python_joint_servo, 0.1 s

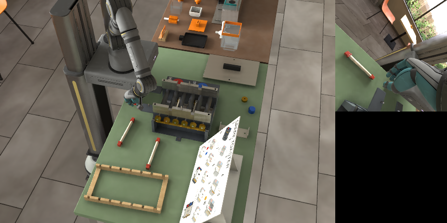R joints 58 19 6 119 -15 75 143, 194 -233 166, 13 19 -97, -98 20 -9, 13, tips 12 27 104, 18 53 105, 4 53 105. Torso joints 587. Base. Camera 668 -1268 1458, -19 61 -77, 96 27 -3
arm.servo_j([1.015, 0.326, 0.113, 2.068, -0.255, 1.315, 2.500])
arm.gripper.move(0.013)
arm.move_thumb(0.012, 0.027, 0.104)
arm.move_index(0.018, 0.053, 0.105)
arm.move_middle(0.004, 0.053, 0.105)
torso.move(0.587)
base.move(0.000, 0.000, 0.000)

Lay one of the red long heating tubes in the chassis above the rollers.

arm.servo_j([1.018, 0.529, 0.058, 2.034, -0.361, 1.171, 2.494])
arm.gripper.move(0.023)
arm.move_thumb(0.012, 0.021, 0.104)
arm.move_index(0.018, 0.057, 0.106)
arm.move_middle(0.004, 0.057, 0.105)
